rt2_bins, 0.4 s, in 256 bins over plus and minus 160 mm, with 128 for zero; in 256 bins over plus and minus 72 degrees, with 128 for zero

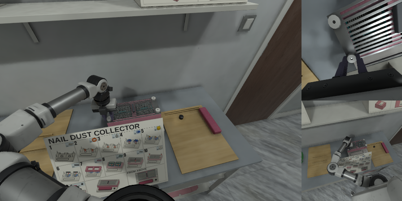R 737 105 109, 0 0 -100, -15 -99 0, 25. Base. Camera 250 -18 673, 70 -15 -70, -21 -98 0

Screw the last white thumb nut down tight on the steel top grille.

0 128 128 128 128 128 128 161 128 128 128
